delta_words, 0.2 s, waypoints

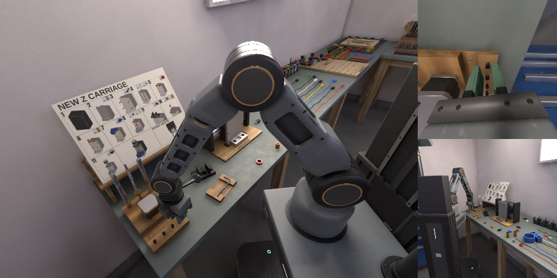R -147 581 363, -1 100 1, 84 1 -55, 20. Base. Camera 637, -5 61 79, 100 8 0

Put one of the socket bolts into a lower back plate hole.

R right 3 down 16 away 3 tipaway 0 close 3 B500500500
